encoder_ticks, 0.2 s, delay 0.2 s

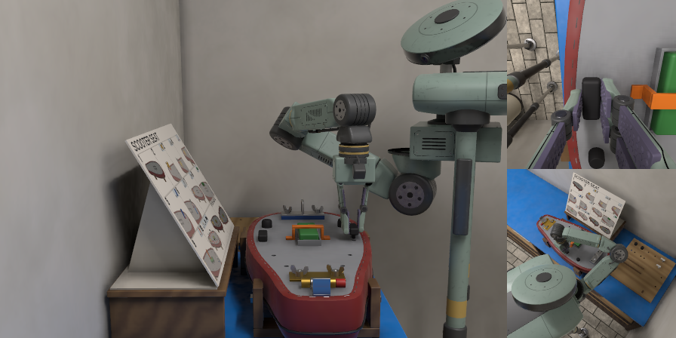R joints 1 113 -60 128 -53 97 24, 317 296 154, 0 0 -100, 93 36 0, 19. Torso joints 558. Base. Camera 68 1431 451, 39 -91 -15, -92 -39 -2
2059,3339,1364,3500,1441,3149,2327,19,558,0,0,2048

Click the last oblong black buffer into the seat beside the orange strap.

2059,3333,1353,3511,1430,3139,2329,8,558,0,0,2048
